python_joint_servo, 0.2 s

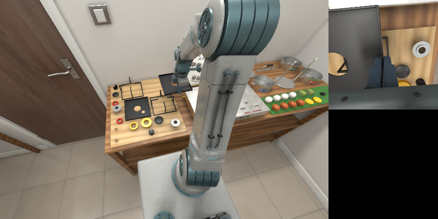R joints 16 16 7 118 -2 46 83, 474 -70 192, 0 0 -100, -100 0 0, 2. Torso joints 546. Base. Head -14 54. Camera -6 133 728, 57 -14 -81, -24 -97 0
arm.servo_j([0.280, 0.281, 0.127, 2.059, -0.043, 0.801, 1.445])
arm.gripper.move(0.002)
torso.move(0.546)
base.move(0.000, 0.000, 0.000)
head.move(-0.237, 0.948)

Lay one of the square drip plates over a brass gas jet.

arm.servo_j([0.380, 0.263, 0.088, 2.071, -0.029, 0.806, 1.299])
arm.gripper.move(0.000)
